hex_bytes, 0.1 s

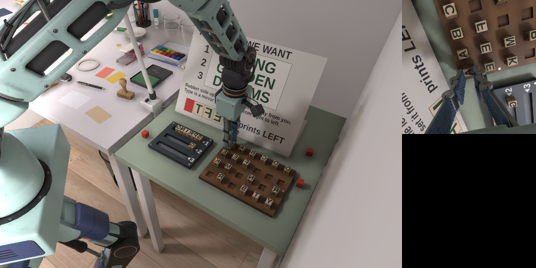R 85 631 601, 1 100 0, -55 0 -83, 17. Base. Camera 673, 0 71 70, 100 1 0

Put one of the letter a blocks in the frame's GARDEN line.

7FE80679A800800800FFB800800800
